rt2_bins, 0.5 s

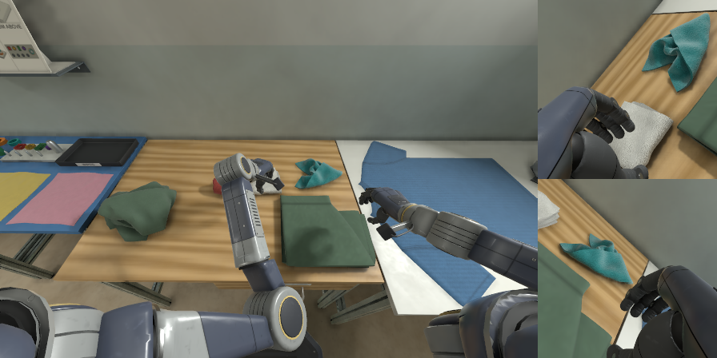R 424 -302 262, 25 4 -97, 95 16 26, 41, tips 15 19 124, 21 74 125, 4 75 125, -12 75 121, -27 76 110. L 535 13 254, 11 -5 -99, -91 39 -12, 40, tips 15 -19 124, 21 -74 126, 4 -74 125, -13 -75 122, -27 -77 109. Base. Head 0 49. Camera 111 -2 767, 66 0 -75, 0 -100 0

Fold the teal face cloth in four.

0 128 128 128 128 128 128 147 128 128 128 128 128 128 128 128 128 128 128 128 128 128 128 159 69 121 127 125 137 149 128 128 128 128 128 128 128 128 128 128 128 128 128 128 128 128 128 128 128 128
